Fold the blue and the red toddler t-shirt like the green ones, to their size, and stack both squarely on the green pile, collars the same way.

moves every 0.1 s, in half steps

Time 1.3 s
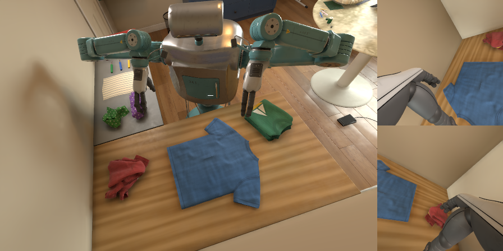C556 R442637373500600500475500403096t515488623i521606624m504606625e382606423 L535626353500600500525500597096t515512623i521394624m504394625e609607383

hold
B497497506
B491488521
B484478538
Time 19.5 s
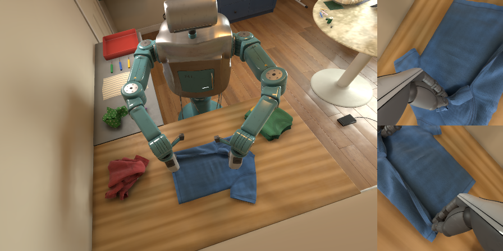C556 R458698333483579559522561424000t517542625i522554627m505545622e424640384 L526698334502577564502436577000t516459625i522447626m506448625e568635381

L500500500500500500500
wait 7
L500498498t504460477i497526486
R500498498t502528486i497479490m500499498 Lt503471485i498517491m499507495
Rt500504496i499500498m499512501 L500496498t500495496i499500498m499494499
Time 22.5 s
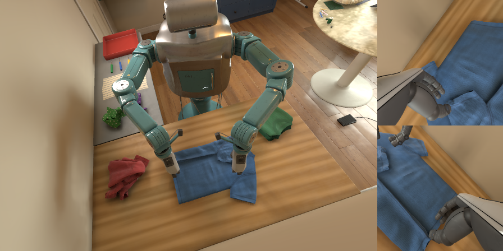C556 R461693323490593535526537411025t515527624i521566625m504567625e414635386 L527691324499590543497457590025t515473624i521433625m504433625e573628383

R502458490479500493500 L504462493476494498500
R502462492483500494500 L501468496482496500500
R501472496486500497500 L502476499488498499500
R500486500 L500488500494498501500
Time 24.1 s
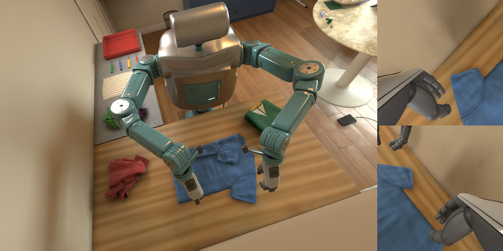C556 R484684294491598519539521410025t515527624i521566625m504567625e423632354 L549684303495596526481474595025t515473624i521433625m504433625e591623373

hold
hold
hold
hold
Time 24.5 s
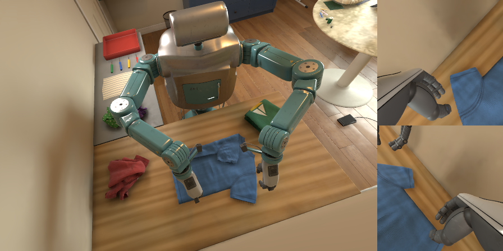C556 R483684295492598519539521410025t515527624i521566625m504567625e422632355 L549684304495597526481474595025t515473624i521433625m504433625e591623373

hold
hold
hold
R489502495498502500500t500496500i500505500m500504500 L490502489496504499500t500504500i500496500m500495500
R477504492494504499500 L481504477492510500500t500507500i500493500m500493500
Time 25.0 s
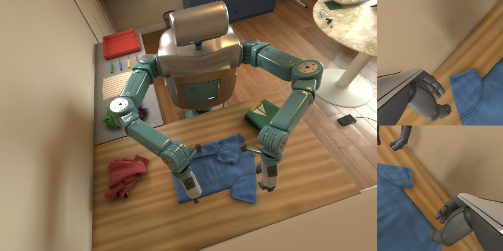C556 R483684294492598519538520410027t515526624i521567625m504568625e422632355 L548684303495597525482475595027t515474624i521432625m504432625e590624373

R466510488491506496500 L473508467488516499500
R461514484489506495500 L470514462484520498500
R461520484487508495500 L472518464482522500500
R466524488487508495500 L475524469484522500500
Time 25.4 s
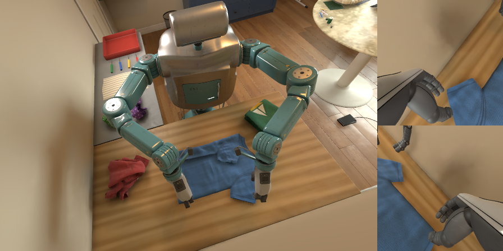C556 R474687291496599510534511406033t515523624i521571625m504571625e414634357 L541687294499599513498487599039t515480624i521426625m504426625e587627370

R473526491487508495500 L480526472484520500500
R477528492487508495500 L483528477482520500500
R483530496489508495500 L487530485484518498500
R490532498493506496500 L492534492488516499500
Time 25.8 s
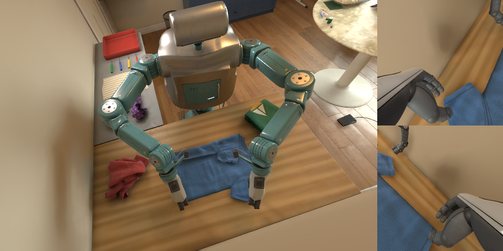C556 R470693289500600501529501404033t515523624i521571625m504571625e407638359 L538693290500600502511498599039t515480624i521426625m504426625e586631369

R494540499496502499500e495514503 L497540495494510501500e502518499
R496544499e500514500 L499544496498506501500e497518497
R498536500 L499536496
R500526500 L500526500
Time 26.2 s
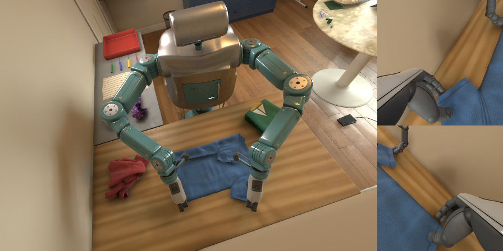C556 R469701289500600500528500404033t515523624i521571625m504571625e407641359 L538701289500600500516500599039t515480624i521426625m504426625e586635369

R500512500 L500512500
hold
L500504500
hold
Rt501503500i500498500m500497500 Lt500497500i500502500m500502500
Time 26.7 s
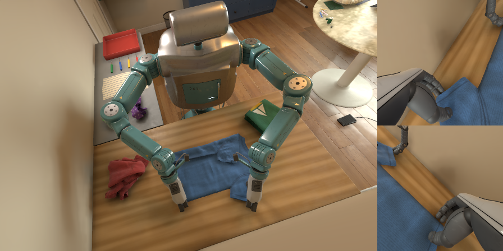C556 R469701289500600500528500404033t515523624i521571625m504571625e407642359 L538702289500600500516500599038t515480624i521426625m504426625e586636369

R500506502t500505500i500496500m500495500 L500504502t500495500i500504500m500505500
R499506504m500495500 L501504504i500504500
R499506504i500496500m500495500 L503504505t501496500i500504500m500505500
R497506503t501504500i500496500m500495500 L503504505t501496500i500504500m500505500
